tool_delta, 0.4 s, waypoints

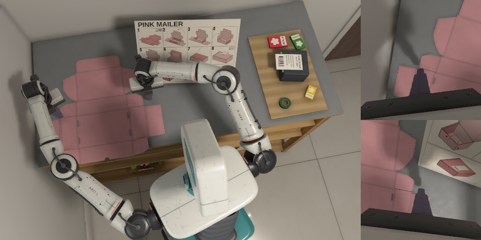R -132 1329 559, -1 100 -1, 98 1 22, 0. L -512 1327 475, 1 100 0, 84 -1 54, 0. Base. Camera 1373, 0 95 32, 100 0 0

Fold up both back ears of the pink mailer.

R509505533499501500501 L510498535502501498501 B500500500
